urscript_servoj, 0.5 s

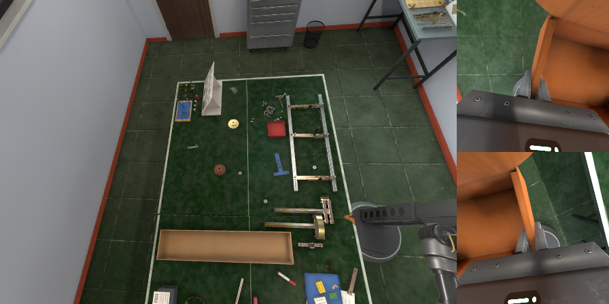R joints 101 7 -115 113 -68 -10 16, 474 -72 163, 21 -1 -98, -4 -100 0, 9. L joints 98 19 -112 117 -71 -13 4, 482 138 163, 20 0 -98, -4 -100 0, 9. Torso joints 758. Base. Camera 230 -1141 1584, -34 -18 -93, -22 97 -10
servoj([1.7627, 0.1241, -1.9997, 1.9679, -1.1850, -0.1792, 0.2801]) # right
rq_move(234) # right
servoj([1.7171, 0.3303, -1.9461, 2.0356, -1.2348, -0.2240, 0.0675]) # left
rq_move(234) # left
set_torso([0.758])
set_base([0.000, 0.000, 0.0000])

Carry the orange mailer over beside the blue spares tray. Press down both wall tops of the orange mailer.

servoj([1.7621, 0.1280, -2.0010, 1.9693, -1.1848, -0.1794, 0.2772]) # right
rq_move(242) # right
servoj([1.7167, 0.3264, -1.9450, 2.0311, -1.2346, -0.2226, 0.0670]) # left
rq_move(255) # left
set_base([0.008, -0.001, -0.1701])
